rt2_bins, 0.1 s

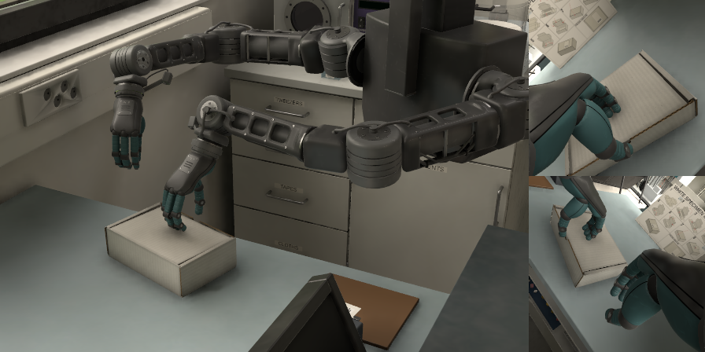R 555 -368 145, -1 -1 -100, 67 75 -1, 21, tips 15 29 124, 21 65 125, 4 65 125, -13 65 122. L 551 -171 85, -7 -1 -100, -99 -15 7, 52, tips 15 -13 125, 21 -80 126, 4 -81 125, -12 -80 122. Base. Camera 1294 1048 859, -55 -71 -43, -79 62 -1

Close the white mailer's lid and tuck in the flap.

0 128 128 128 128 128 128 200 128 128 128 128 128 128 128 128 128 128 128 128 128 128 127 128 128 128 114 128 128 128 128 128 128 128 128 128 128 128 128 128 128 128
